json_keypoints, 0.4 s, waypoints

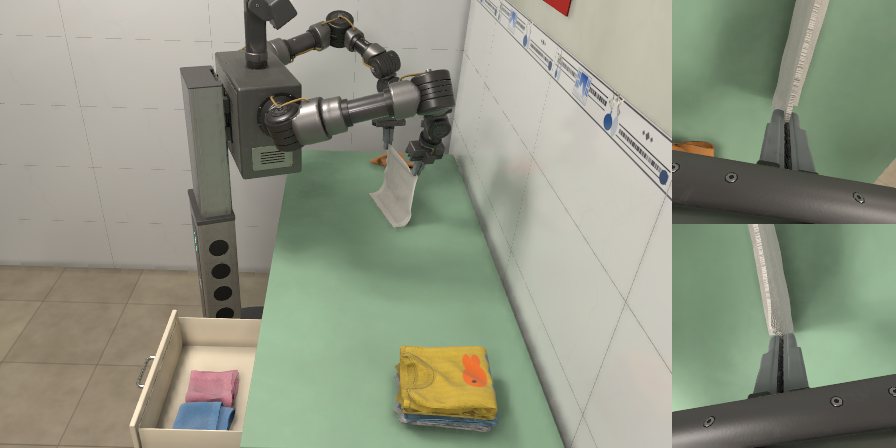R 533 -136 988, -5 34 -94, 100 0 -6, 2. L 533 94 979, -5 -21 -98, -100 0 5, 3. Base. Camera -310 -1638 1838, 30 79 -53, 94 -34 3
{"right": {"points": [539.0, -176.9, 1100.6, 521.5, -135.9, 988.7, 543.9, -135.9, 987.4]}, "left": {"points": [539.8, 118.6, 1096.0, 522.1, 93.9, 979.3, 544.9, 94.0, 978.1]}, "base": [0.0, 0.0, 0.000]}

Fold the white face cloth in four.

{"right": {"points": [571.9, -177.7, 1070.2, 556.6, -136.5, 958.0, 576.6, -136.6, 957.1]}, "left": {"points": [573.1, 118.0, 1066.0, 557.0, 93.3, 949.2, 577.3, 93.3, 948.2]}, "base": [0.1, 0.0, 0.000]}
